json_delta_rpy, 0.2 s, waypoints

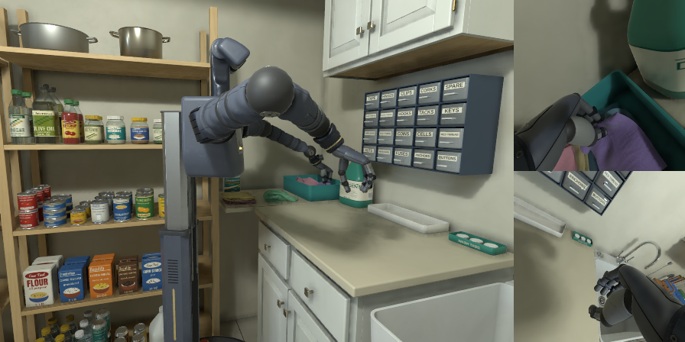R 500 -195 1122, 9 0 -100, 100 1 9, 27, tips 15 26 125, 21 68 125, 4 68 125, -12 68 122, -27 70 110. L 536 670 978, 1 0 -100, -92 -39 -2, 0, tips 15 -39 125, 21 -53 126, 5 -51 126, -13 -47 122, -28 -49 110. Base. Camera 288 -1078 1286, -9 99 -13, 100 10 1

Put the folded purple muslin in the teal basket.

{"right": {"position": {"x": 0.0, "y": -0.1, "z": 0.0}, "thumb": {"thumb_x": 0.0, "thumb_y": 0.1, "thumb_z": 0.0}, "index": {"index_x": 0.0, "index_y": -0.1, "index_z": 0.0}, "middle": {"middle_x": 0.0, "middle_y": 0.1, "middle_z": 0.0}, "ring": {"ring_x": 0.0, "ring_y": 0.2, "ring_z": 0.1}, "little": {"little_x": 0.0, "little_y": 0.1, "little_z": 0.0}}, "left": {"position": {"x": 6.5, "y": 3.1, "z": -9.2}, "rotation": {"roll": 0.2, "pitch": -0.3, "yaw": 0.1}, "thumb": {"thumb_x": 1.1, "thumb_y": -17.1, "thumb_z": -6.3}, "index": {"index_x": -1.1, "index_y": 9.5, "index_z": -3.6}, "middle": {"middle_x": 0.2, "middle_y": 4.4, "middle_z": -2.1}, "ring": {"ring_x": 0.0, "ring_y": 0.1, "ring_z": 0.0}, "little": {"little_x": 0.0, "little_y": 0.1, "little_z": 0.0}}}
